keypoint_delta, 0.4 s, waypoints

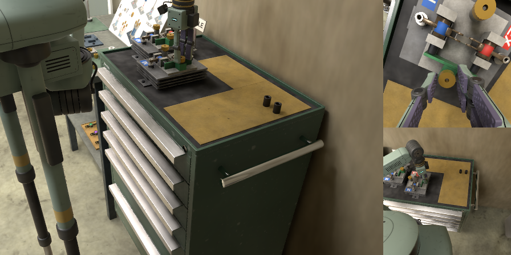R -10 444 1051, 0 100 0, 55 0 84, 31. Base. Camera 545, 3 56 83, 100 -5 0

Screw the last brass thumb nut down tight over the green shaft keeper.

R500500500507500515493500486
